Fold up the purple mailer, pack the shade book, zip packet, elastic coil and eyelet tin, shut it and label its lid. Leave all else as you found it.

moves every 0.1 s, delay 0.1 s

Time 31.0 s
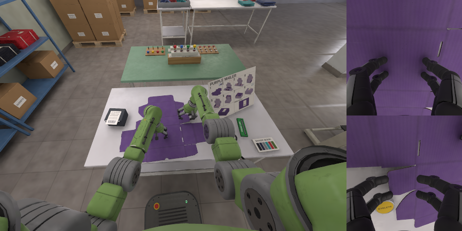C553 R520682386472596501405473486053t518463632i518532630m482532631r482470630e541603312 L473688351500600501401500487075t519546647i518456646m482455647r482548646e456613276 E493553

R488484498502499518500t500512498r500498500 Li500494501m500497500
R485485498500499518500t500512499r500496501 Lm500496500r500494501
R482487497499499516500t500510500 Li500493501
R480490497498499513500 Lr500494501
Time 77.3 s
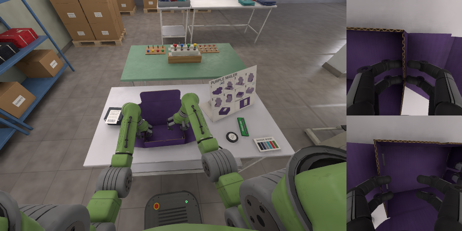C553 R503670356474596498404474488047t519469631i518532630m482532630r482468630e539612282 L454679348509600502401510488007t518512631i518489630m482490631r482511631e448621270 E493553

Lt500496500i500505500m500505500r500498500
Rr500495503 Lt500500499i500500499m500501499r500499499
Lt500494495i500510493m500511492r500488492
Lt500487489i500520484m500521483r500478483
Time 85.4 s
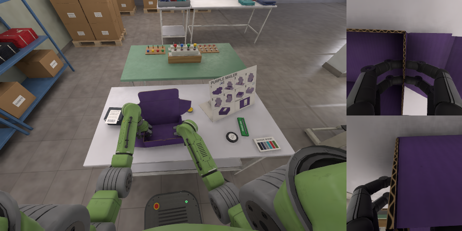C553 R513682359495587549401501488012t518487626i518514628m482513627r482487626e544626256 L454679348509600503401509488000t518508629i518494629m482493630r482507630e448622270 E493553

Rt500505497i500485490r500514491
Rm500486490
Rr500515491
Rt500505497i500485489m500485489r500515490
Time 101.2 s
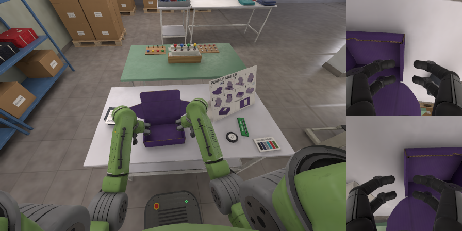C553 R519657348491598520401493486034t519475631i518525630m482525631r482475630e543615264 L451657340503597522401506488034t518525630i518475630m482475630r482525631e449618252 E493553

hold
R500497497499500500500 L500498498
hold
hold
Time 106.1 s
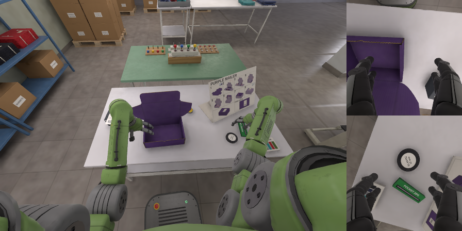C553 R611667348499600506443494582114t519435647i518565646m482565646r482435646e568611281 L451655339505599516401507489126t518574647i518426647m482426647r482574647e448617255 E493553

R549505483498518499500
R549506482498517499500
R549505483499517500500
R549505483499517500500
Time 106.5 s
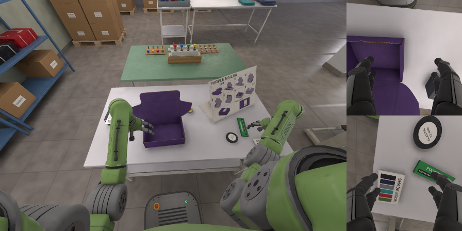C553 R632670341499600503466497594114t519435647i518565646m482565646r482435646e579609283 L451654339505599516401507489126t518574647i518426647m482426647r482574647e448616255 E493553

R545505484498516499500
R528502490499510499500
R509499497
hold
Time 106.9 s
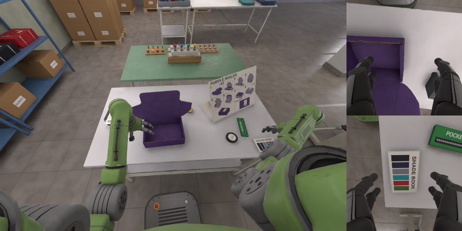C553 R650672335498600501487499599114t519435647i518565646m482565646r482435646e590604286 L450654339505599516401507489126t518574647i518426647m482426647r482574647e447616255 E493553

hold
R498499499500500499500
hold
R499506499
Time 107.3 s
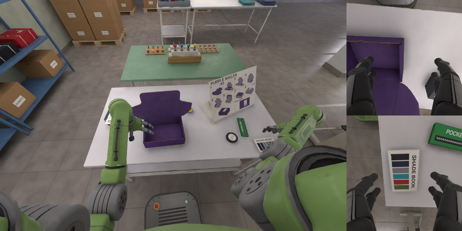C553 R650672335500600501487499599114t519435647i518565646m482565646r482435646e591605286 L450654339505599516401507489126t518574647i518426647m482426647r482574647e448616255 E493553

R498517500
R496526501500499500500
R496528501
R496524500t500504500i500498500m500498500r500502500
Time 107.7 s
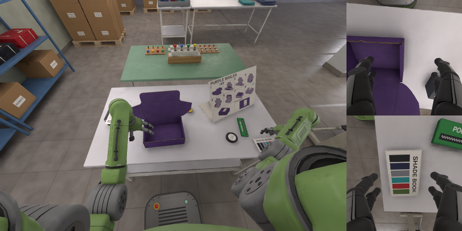C553 R649681335499600500487500599114t519435647i518565646m482565646r482435646e591608286 L450654339505599516401507489126t518574647i518426647m482426647r482574647e448616255 E493553

R497517499t500505501i500491502m500492502r500509502
R499510499t500502500i500497500m500498500r500503500
R500505499t500503500i500495500m500496500r500505500
R499505498m500497499r500505500
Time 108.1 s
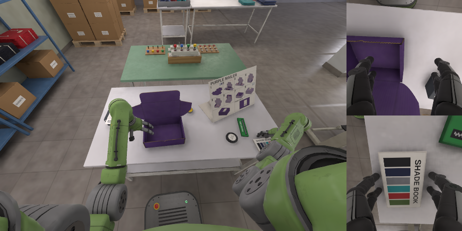C553 R649687335500600500487500599105t519439647i518560647m482561647r482438647e591610287 L450654339505599516401507489126t518574647i518426647m482426647r482574647e448616255 E493553

Ri500495500m500496500r500506500
Rt500504500i500494500m500495500r500507500
Rm500494500r500507501
Rt500505500i500494500r500508501
Ri500493500m500494500
R498504499i500493501m500493501
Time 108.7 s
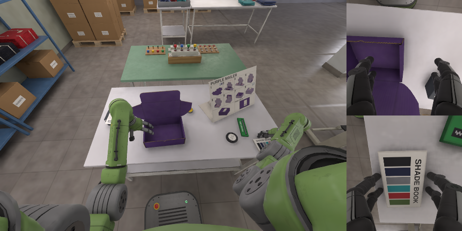C553 R650687336500600500487500599097t519443646i518555646m482556646r482442646e591610287 L451654339505599516401507489126t518574647i518426647m482426647r482574647e448616256 E493553

Rt500504501i500493501m500493501r500508501
Ri500493501m500493501
Rt500504500
Rt500504500i500494500m500494500r500507501
Rt500505500i500494500
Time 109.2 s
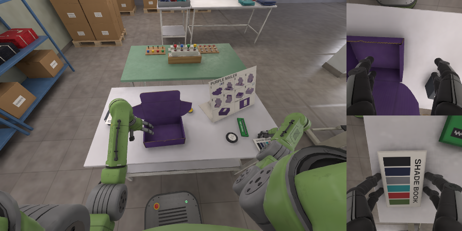C553 R650687336500600501487499599088t519446647i518550646m482550646r482445646e591610287 L451654339505599516401507489126t518574647i518426647m482426647r482574647e448616256 E493553

Rt500499500i500499500m500495500
Rm500499500
hold
hold
Rt500507500i500491500m500492500r500509501
Rt500514500i500481500m500482500r500519501
Rt500520499i500472498m500472498r500529499
Rr500530499
Rr500529499
Rr500528499
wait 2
R498493498 L482500497500495500500
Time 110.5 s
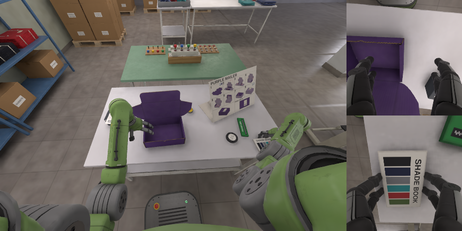C553 R650687336500600501487499599084t519448646i518548646m482547646r482447646e591610287 L451654339505599516401507489126t518574647i518426647m482426647r482574647e448616256 E493553

R498481498 L464500495500490500500
R500469499 L456499493500488500500
R497464498 L455499493500487500500
R491459501 L455500493500487500500
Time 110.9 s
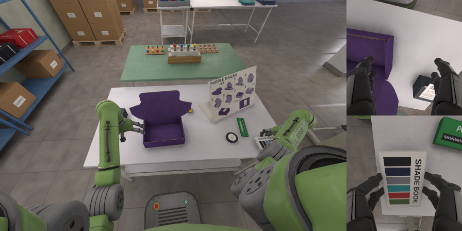C553 R649679335500600501487499599084t519448646i518548646m482548646r482447646e589608286 L436654337503599516403507475126t518574647i518426647m482426647r482574647e445616254 E493553

R482458504 L457500493500488500500
R468470510e482495499 L457500494500488500500
R455484514e475503499 L460500494500489501500
R449494516 L475500496500493501500
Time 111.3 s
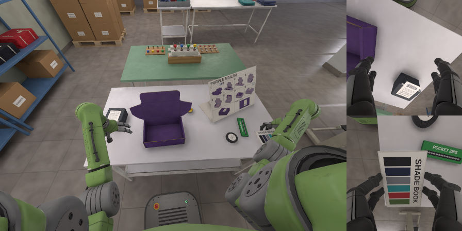C553 R639665339500600501487499599084t519448646i518548646m482547646r482447646e584604285 L417654335501599517410508457126t518574647i518426647m482426647r482574647e442616255 E493553

R448497516 L491499498
R447499516
R447499516
R448499517
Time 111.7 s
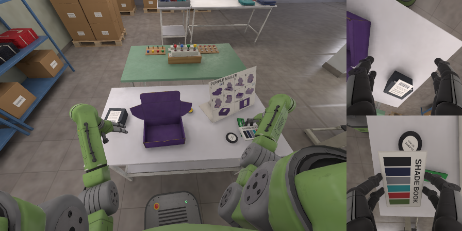C553 R617664346500600501487499599084t519448646i518548646m482547646r482447646e572607283 L413655334499599517412507454126t518574647i518426647m482426647r482574647e441616255 E493553

R448499517
R447499517
R447499516
R448499516500501501500
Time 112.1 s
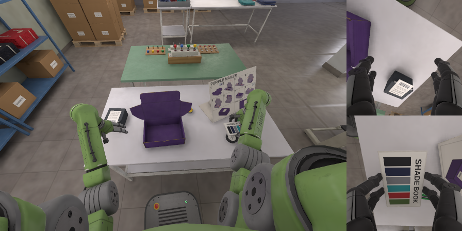C553 R595664353500600501487499599084t519448646i518548646m482547646r482447646e563606283 L413655334499599517412507454126t518574647i518426647m482426647r482574647e441616255 E493553

R448499515
R447499513
R447498510
R447498506e483501500
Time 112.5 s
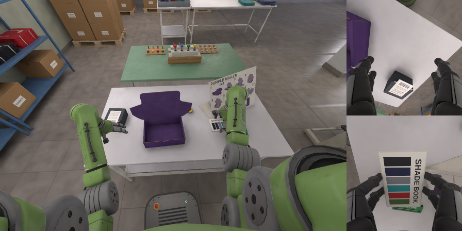C553 R569664360500600500488500599084t519448646i518548646m482548646r482447646e553605284 L413655334499599517412507454126t518574647i518426647m482426647r482574647e441616255 E493553

R446499501
R446498497e483504496 Le500499501
R446498494e484505495 Le500497501
R446498493e484502496 L500500499
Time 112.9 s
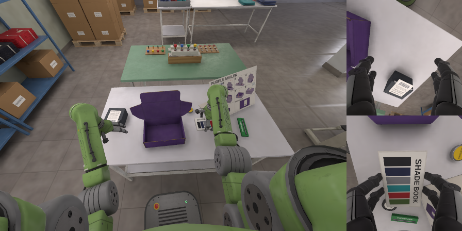C553 R546663360500600501488499599084t519448646i518548646m482547646r482447646e546606282 L414654334499599517412507454126t518574647i518426647m482426647r482574647e442615255 E493553

R447498493e485498498
R447498493e485497499
R447498493e484497501 Le499503502
R447498493e483496503
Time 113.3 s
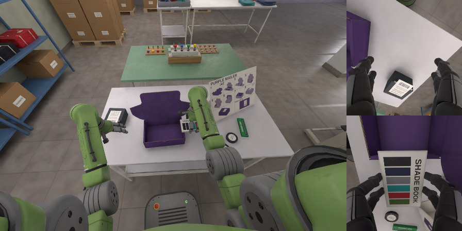C553 R525663358500600501488499599084t519448646i518548646m482547646r482447646e541606282 L414655334499599517412507454126t518574647i518426647m482426647r482574647e442615255 E493553

R447498493e482496504
R447498493e481495506
R447499492e480495507
R447498493e478494508
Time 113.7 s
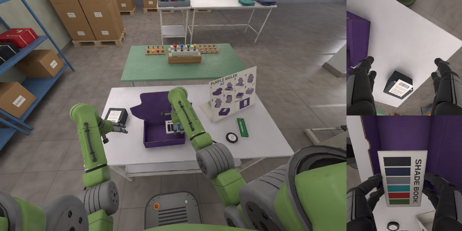C553 R502663355500600500488500599084t519448646i518548646m482547646r482447646e533604283 L414655334499599517412507454126t518574647i518426647m482426647r482574647e442616255 E493553

R449499493e477495509
R458509494e480501508 Le500499501
R470520496500501501500
R485529498
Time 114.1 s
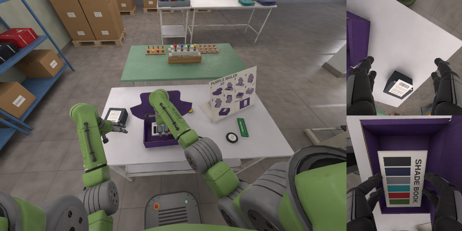C553 R482665352500600500488500599084t519448646i518548646m482548646r482447646e524602287 L414654334499599517412507454126t518574647i518426647m482426647r482574647e442615255 E493553

R497533499501500501500
R502536499
R502534500
R502525500
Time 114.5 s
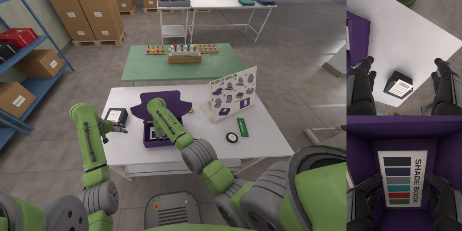C553 R479680352500600500488500599084t519448646i518548646m482548646r482447646e521607288 L414654334499599517412507454126t518574647i518426647m482426647r482574647e442615255 E493553

R502516500
R502509499
R502505499
hold
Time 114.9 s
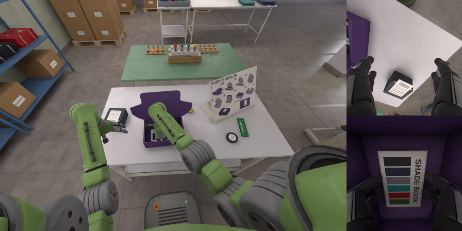C553 R479686352500600501488499599084t519448646i518548646m482547646r482447646e521611288 L414654334499599517412507454126t518574647i518426647m482426647r482574647e442615255 E493553

hold
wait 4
L502499499
hold
hold
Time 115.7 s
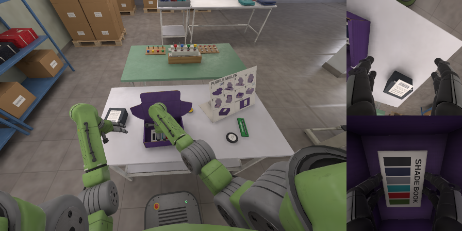C553 R479686352500600501488499599084t519448646i518548646m482547646r482447646e521610288 L414654334499599517412507454126t518574647i518426647m482426647r482574647e442615255 E493553

hold
Rt500510501i500487500m500487500r500514501
Rt500501500i500500501m500500501r500500501
Rt500499500i500501500m500501500r500499500
Rt500498500i500501500m500501500r500498500
Rt500498500i500501500m500501500r500498500
Rt500497500i500502500m500502500r500497500
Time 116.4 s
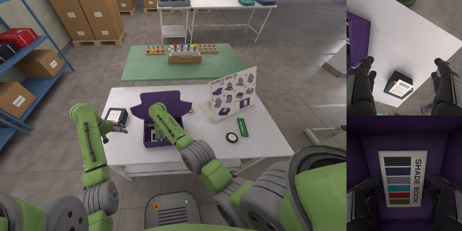C553 R479686352500600501488499599090t519445646i518551647m482550647r482445646e521611288 L414654334499599517412507454126t518574647i518426647m482426647r482574647e442615255 E493553

Rt500494500i500509500m500510500r500491500
Rt500495500i500508500m500512500r500490500
Rt500498500r500491500
Rm500502500r500494500
hold
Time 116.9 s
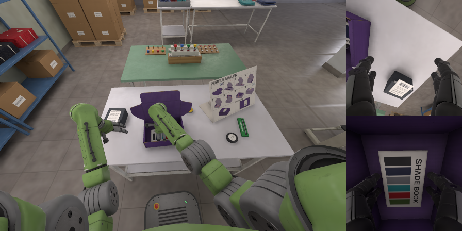C553 R479686352500600501488499599102t519441646i518558647m482561647r482436647e521611288 L414654334499599517412507454126t518574647i518426647m482426647r482574647e442615255 E493553

Rm500498500r500499500
R500496500r500501500
R500489500r500504500
R501476499r500505500
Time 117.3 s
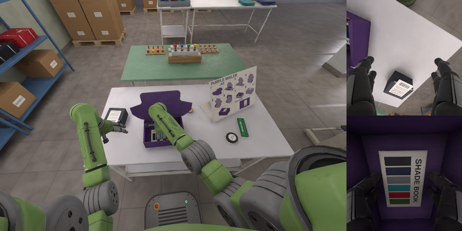C553 R479685352500600501488499599102t519441646i518559647m482560647r482435647e521610288 L414654334499599517412507454126t518574647i518426647m482426647r482574647e442615255 E493553

R501462498r500505500
R501453499t500503501i500494501m500495501r500505501
R501450499t500510501i500485501m500485501r500513502
R501461499t500502500i500497500m500497500r500504500
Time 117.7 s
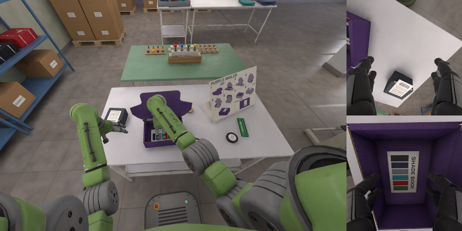C553 R479669352499600502488498599098t519442647i518556647m482557647r482441647e522605287 L414654334499599517412507454126t518574647i518426647m482426647r482574647e442615255 E493553

R501481499t500497499i500506499m500505499r500498499
hold
Rm500505499
hold
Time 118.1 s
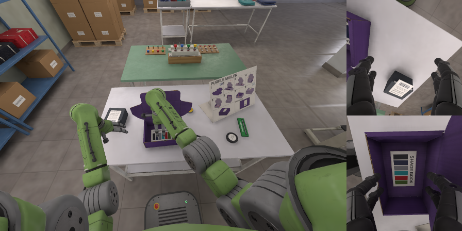C553 R479662352500600501488499599100t519442646i518558647m482558647r482442647e522600287 L414654334499599517412507454126t518574647i518426647m482426647r482574647e442615255 E493553

hold
hold
R501498498
hold
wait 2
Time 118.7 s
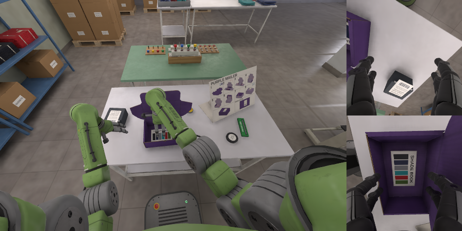C553 R479661352500600501488499599102t519441646i518559647m482559647r482441646e522600287 L414654334499599517412507454126t518574647i518426647m482426647r482574647e442615255 E493553

R522501502500494500500t500509500i500494500m500494500r500506500
R544503504500489500500t500515500i500489500m500488500r500512500
R553503505500487500500i500488500m500488500r500512500
R553503505500486500500t500506500i500489500m500489500r500511500
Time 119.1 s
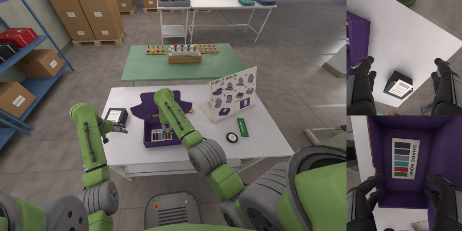C553 R491662353499600501478499598083t519452646i518552646m482551646r482449646e527602285 L414654334500599517412507454126t518574647i518426647m482426647r482574647e442615255 E493553

R552503505500486500500i500495500m500495500r500505500
R551503505500487499500t500502500i500496500m500496500r500504500 L500499499
R551503505500487499500t500497500i500493500m500493500r500507500
R551504505500486499500i500498500m500498500r500501500
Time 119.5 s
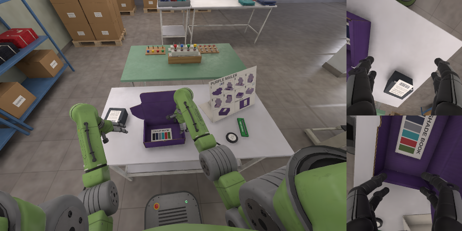C553 R513664356499600501458499591072t519456646i518544646m482543646r482457646e536605282 L414654334499599517412507454126t518574647i518426647m482426647r482574647e442615255 E493553

R551504505500486499500t500502500
R551503504500487499500m500502500r500498500
R551503505501487499500
R551503505501487499500
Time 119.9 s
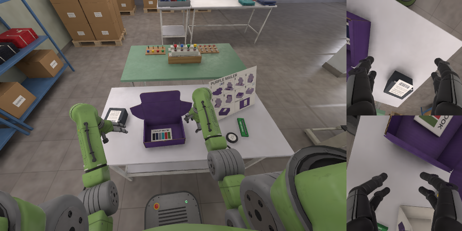C553 R535665358499600501441499580069t519457646i518542646m482542646r482458646e543608281 L414654334499599517412507454126t518574647i518426647m482426647r482574647e442615255 E493553

R550503505500486499500
R551502505500486499500
R551503505500487499500
R550503505501487499500
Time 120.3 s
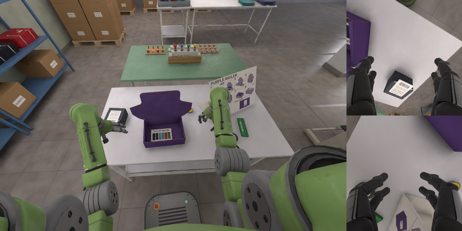C553 R558667361499600500425499566069t519458646i518542646m482542646r482458646e549610283 L414654334499599517412507454126t518574647i518426647m482426647r482574647e442615255 E493553

R550503505501486499500
R550503504500486499500
R551503505500487499500
R551503505501487499500
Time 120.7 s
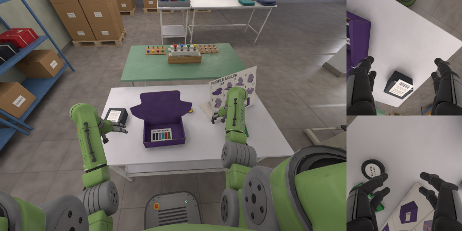C553 R579669363499600500413499550069t519458646i518542646m482542646r482458646e557610288 L414654334499599517412507454126t518574647i518426647m482426647r482574647e441615255 E493553

R551502505501487499500
R550502505501487499500
R550502506501486499500
R550503505501486499500
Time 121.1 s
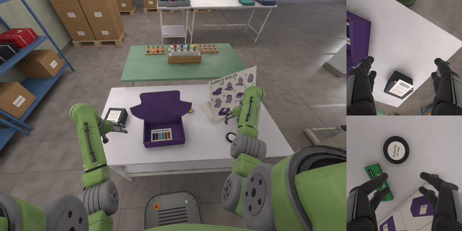C553 R604671366499600500404499528069t519458646i518542646m482542646r482458646e570608297 L414654334499599517412507454126t518574647i518426647m482426647r482574647e441615255 E493553

R550502505501487499500
R546502505501488499500
R528500503501492498500
R509499501
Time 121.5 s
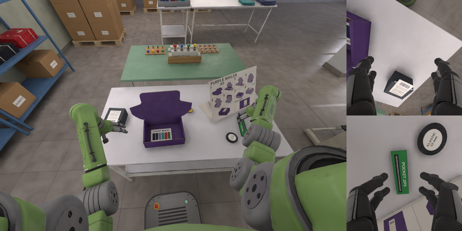C553 R622672368498600500401498513069t519458646i518542646m482542646r482458646e580605302 L413654334499599517412507454126t518574647i518426647m482426647r482574647e441615255 E493553

Re500506501
hold
hold
R499499499500500500500
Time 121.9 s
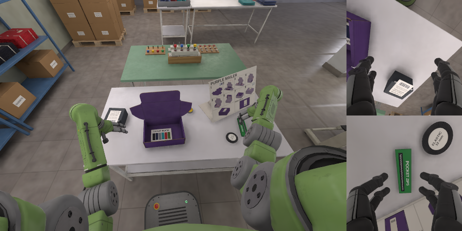C553 R623672368500600501401500512069t519458646i518542646m482542646r482458646e581605303 L414654334499599517412507454126t518574647i518426647m482426647r482574647e441615255 E493553

hold
R500505499
R499517499
R498526499500499500500
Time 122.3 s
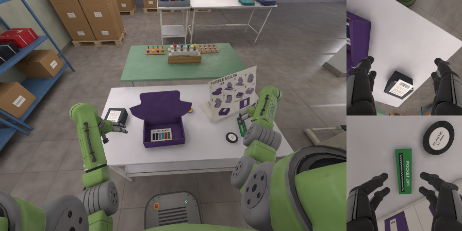C553 R623675368499600501401499512069t519458646i518542646m482542646r482458646e581606303 L413654334499599517412507454126t518574647i518426647m482426647r482574647e441615255 E493553

R498528499
R499523500t500505500i500495500m500495500r500505500
R499518499i500493500m500493500r500507500
R499510499501499499500t500502500i500498500m500498500r500502500
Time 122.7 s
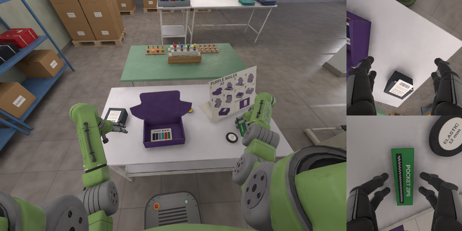C553 R622685368499600500401499511064t519460646i518540646m482540646r482460646e581608304 L413654334499599517412507454126t518574647i518426647m482426647r482574647e441615255 E493553

R499505498t500504500i500496500m500496500r500504500
R498503498t500506499i500492499m500492499r500508499
Rt500512498i500483497m500483497r500517497
Rt500517496i500473494m500475494r500525494
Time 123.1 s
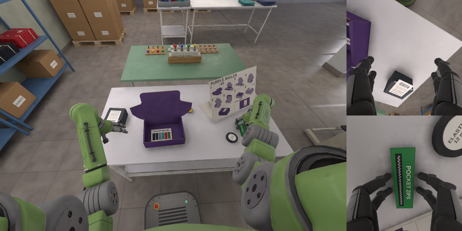C553 R623687368500600501400500510054t519466646i518536646m482533646r482467646e582609304 L414654334499599517412507454126t518574647i518426647m482426647r482574647e442615255 E493553

Rt500497501i500501501m500505501r500496501
Rt500500501i500501502m500498501r500502501
Rt500507499i500492499m500489498r500512498
Rt500515496i500481495m500479494r500521494
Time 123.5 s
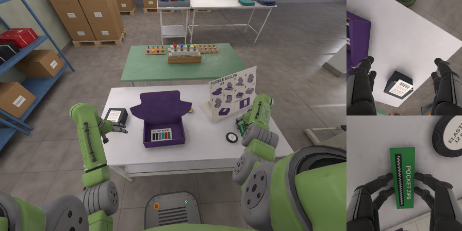C553 R623687368500600501400500510043t519470646i518529646m482529646r482470646e582609304 L414654334499599517412507454126t518574647i518426647m482426647r482574647e441615255 E493553

Rt500515496i500478493m500477493r500523493
Rr500521494
R500502498i500479494
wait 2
R500490498
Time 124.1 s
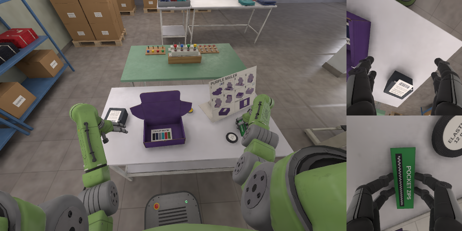C553 R623687368500600501400500510039t519472645i518527645m482528646r482473645e582609304 L414654334499599517412507454126t518574647i518426647m482426647r482574647e442615255 E493553

R500478498
R500469499500501500500e499495498
R498466498500502500500e499495499
R491460498500505500500
